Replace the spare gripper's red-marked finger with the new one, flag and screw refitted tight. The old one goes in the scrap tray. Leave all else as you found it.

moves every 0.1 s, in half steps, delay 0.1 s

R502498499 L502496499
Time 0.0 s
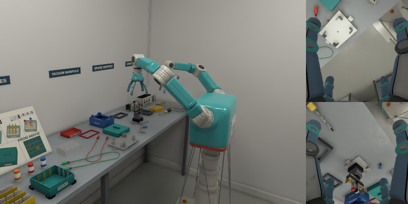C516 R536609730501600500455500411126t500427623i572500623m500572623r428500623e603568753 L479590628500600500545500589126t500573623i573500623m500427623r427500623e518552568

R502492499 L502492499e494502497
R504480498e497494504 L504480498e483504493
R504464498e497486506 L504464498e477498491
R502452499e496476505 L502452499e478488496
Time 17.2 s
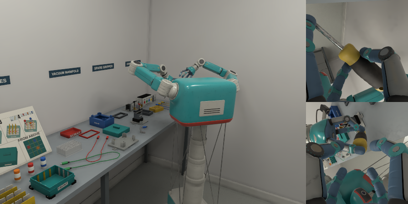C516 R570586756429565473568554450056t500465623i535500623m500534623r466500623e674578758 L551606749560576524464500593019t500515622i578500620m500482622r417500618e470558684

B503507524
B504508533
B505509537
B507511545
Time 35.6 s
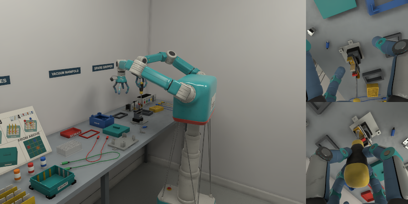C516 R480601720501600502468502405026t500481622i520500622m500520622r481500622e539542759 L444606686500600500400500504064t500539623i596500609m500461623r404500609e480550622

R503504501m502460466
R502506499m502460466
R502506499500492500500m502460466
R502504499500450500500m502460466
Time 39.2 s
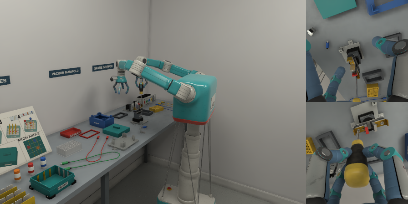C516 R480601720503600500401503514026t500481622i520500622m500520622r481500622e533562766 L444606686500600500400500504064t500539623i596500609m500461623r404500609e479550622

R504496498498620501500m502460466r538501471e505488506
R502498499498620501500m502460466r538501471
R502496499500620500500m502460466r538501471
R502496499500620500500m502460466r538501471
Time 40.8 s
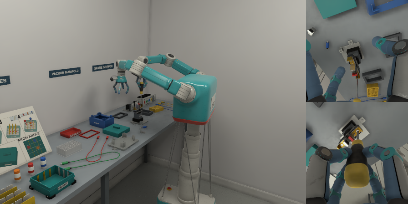C516 R480601720498600501584502446026t500481622i520500622m500520622r481500622e538548765 L444606686500600500400500504064t500539623i596500609m500461623r404500609e479550622

R504498498500620500500m502460466r538501471
R502502499500620500500i460501469m502460466r538501471e507478483
R502506499500620500500i460501469m502460466r538501471
R502508499500604500500m502460466r538501471
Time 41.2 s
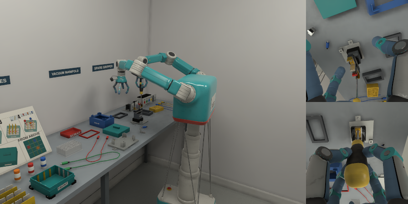C516 R480602720500600502511502401026t500481622i520500622m500520622r481500622e539544762 L444606686500600500400500504064t500539623i596500609m500461623r404500609e479550622

R502504499500520500500m502460466r538501471
R503504501500432500500m502460466r538501471
R503504501500388500500m502460466r538501471
R502502499500378500500i460501469m502460466r538501471
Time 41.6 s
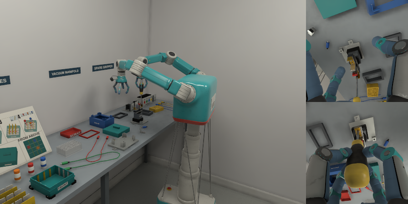C516 R480602720499600502513502401026t500481622i520500622m500520622r481500622e539543761 L444606686500600500400500504064t500539623i596500609m500461623r404500609e480550622

R502502499500376500500i460501468m502460465r538501471
R503502501500376500500i460501468m502460465r538501471
R503502501500378500500i460501469m502460466r538501471
R503502501500378500500i460501469m502460466r538501471
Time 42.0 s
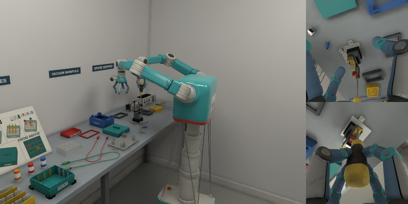C516 R480602720498600501586502448026t500481622i520500622m500520622r481500622e538548764 L444606686500600500400500504064t500539623i596500609m500461623r404500609e480551622

R502502499500376500500i460501468m502460465r538501471
R503502501500376500500i460501468m502460465r538501471
R503502501500378500500i460501468m502460465r538501471e495518507
R503502501501378502500i460501468m502460465r538501471
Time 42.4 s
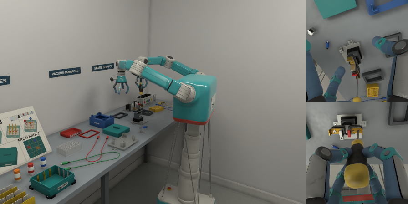C516 R480602720498600498594502534026t500481622i520500622m500520622r481500622e537552767 L444606686500600500400500504064t500539623i596500609m500461623r404500609e479551622

R503502501500376500500i460501468m502460465r538501471
R503502501502376499500i460501468m502460465r538501471
R501502502502378499500i460501468m502460465r538501471
R502502499500378500500i460501468m502460465r538501471
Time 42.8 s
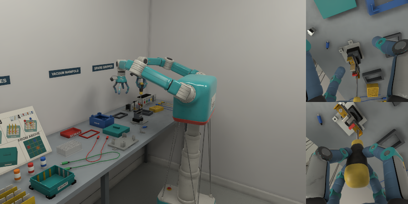C516 R480602720500600498532502595026t500481622i520500622m500520622r481500622e536556768 L444606686500600500400500504064t500539623i596500609m500461623r404500609e479550622

R503502501500376500500i460501468m502460465r538501471
R503502501502376499500i460501468m502460465r538501471
R500502500502378499500i460501468m502460465r538501471
R503502501500378500500i460501468m502460465r538501471
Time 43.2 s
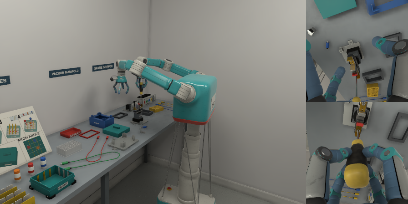C516 R480602720502600498446502584026t500481622i520500622m500520622r481500622e534560767 L444606686500600500400500504064t500539623i596500609m500461623r404500609e479550622

R503502501500376500500i460501468m502460465r538501471
R503502501501376502500i460501468m502460465r538501471
R502502499503378501500i460501468m502460465r538501471
R501502502502386499500i460501468m502460465r538501471
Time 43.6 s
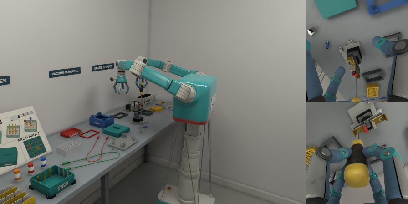C516 R480602720502600500401502511026t500481622i520500622m500520622r481500622e533562766 L444606686500600500400500504064t500539623i596500609m500461623r404500609e479550622

R501502502500426500500i460501468m502460465r538501471
Ri460501468m502460465r538501471
Ri460501468m502460465r538501471
Ri460501468m502460465r538501471
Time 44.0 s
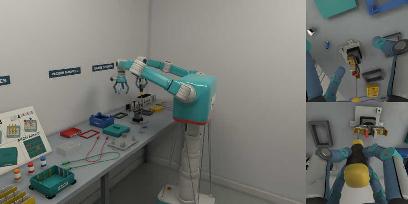C516 R480602720502600501405502468026t500481622i520500622m500520622r481500622e532563766 L444606686500600500400500504064t500539623i596500609m500461623r404500609e479550622

R502502499502506499500i460501468m502460465r538501471
R502494499502548499500i460501468m502460465r538501471
R503488501500592500500i460501468m502460465r538501471e504484500
R501488502500614500500i460501468m502460465r538501471e505484502
R503492501500620500500i460501468m502460465r538501471e506486503
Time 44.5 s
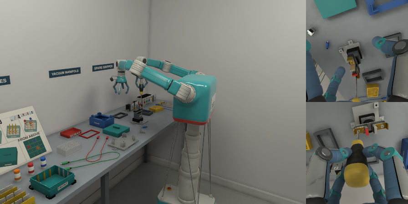C516 R480601720503600501400503503026t500481622i520500622m500520622r481500622e533562766 L444606686500600500400500504064t500539623i596500609m500461623r404500609e480551622

R502494499498620501500i460501468m502460465r538501471
R502496499498620501500i460501468m502460465r538501471
R502496499500620500500i460501468m502460465r538501471
R504496498500620500500i460501468m502460465r538501471
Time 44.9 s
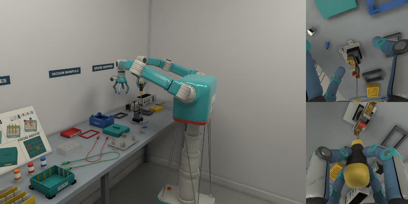C516 R480601720502600498439503579026t500481622i520500622m500520622r481500622e534559767 L444606686500600500400500504064t500539623i596500609m500461623r404500609e480551622

R504496498500620500500i460501468m502460465r538501471
R503496501500620500500i460501468m502460465r538501471
R502496499500620500500i460501468m502459465r538501471
R502498499500620500500i460501468m502459465r538501471
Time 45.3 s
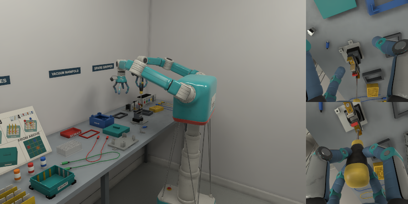C516 R480601720500600498524502597026t500481622i520500622m500520622r481500622e535556767 L444606686500600500400500504064t500539623i596500609m500461623r404500609e480551622

R502498499500620500500i460501468m502459465r538501471e511476499
R502496499500620500500i460501468m502460465r538501471
R502494499500620500500i460501468m502459465r538501471
R502496499500620500500i460501468m502459465r538501471
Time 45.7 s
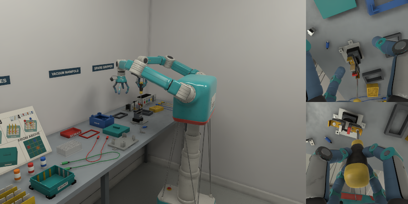C516 R480601720498600499591502542026t500481622i520500622m500520622r481500622e537552766 L444606686500600500400500504064t500539623i596500609m500461623r404500609e480550622

R502496499500620500500i460501468m502459465r538501471
R502496499500620500500i460501468m502459465r538501471
R504498498500620500500i460501468m502459465r538501471
R504498498500620500500i460501468m502459465r538501471
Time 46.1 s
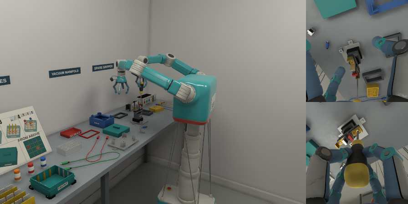C516 R480601720498600501590502456026t500481622i520500622m500520622r481500622e538548764 L444606686500600500400500504064t500539623i596500609m500461623r404500609e479551622

R502500499500620500500i460501468m502459465r538501471
R502500499500620500500i460501468m502459465r538501471
R502506499500620500500i460501468m502459465r538501471
R502508499501604502500i460501468m502459465r538501471e505482484
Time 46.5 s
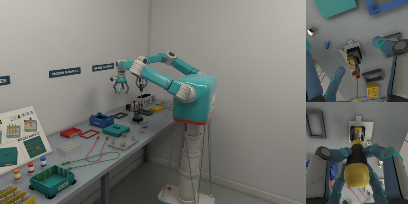C516 R480601720500600502522502402026t500481622i520500622m500520622r481500622e539544762 L444606686500600500400500504064t500539623i596500609m500461623r404500609e480551622

R502504499500520500500i460501468m502459465r538501472e503494496
R504502498500432500500i460501468m502460465r538501471
R503502501500388500500i460501468m502459465r538501471
R503502501500378500500i460501468m502459465r538501471
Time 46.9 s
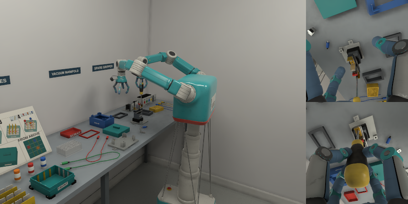C516 R480602720500600502503502400026t500481622i520500622m500520622r481500622e539542761 L444606686500600500400500504064t500539623i596500609m500461623r404500609e479550622

R502502499500378500500i460501468m502460465r538501471
R502502499500378500500i460501468m502460465r538501471
R501502502500376500500i460501468m502460465r538501471
R501502502501376502500i460501468m502459465r538501471
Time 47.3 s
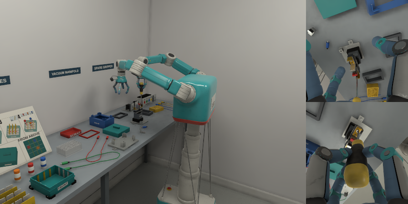C516 R480602720498600501579502439026t500481622i520500622m500520622r481500622e538547764 L444606686500600500400500504064t500539623i596500609m500461623r404500609e479550622

R503502501501378502500i460501468m502460465r538501471
R503502501500378500500i460501468m502460465r538501471
R500502500500376500500i460501468m502460465r538501471
R500502500501376502500i460501468m502460465r538501471
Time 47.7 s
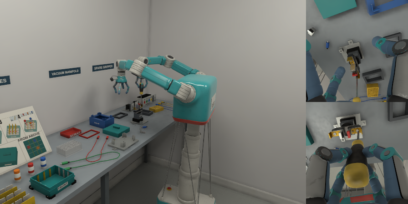C516 R481602720498600499597502523026t500481622i520500622m500520622r481500622e537552767 L444606686500600500400500504064t500539623i596500609m500461623r404500609e479550622

R503498501501378502500i460501468m502460465r538501471
R503498501501378502500i460501468m502460466r538501472
R502498499500380500500i460501468m502460465r538501471e496514500
R502498499500380500500i460501468m502460465r538501471
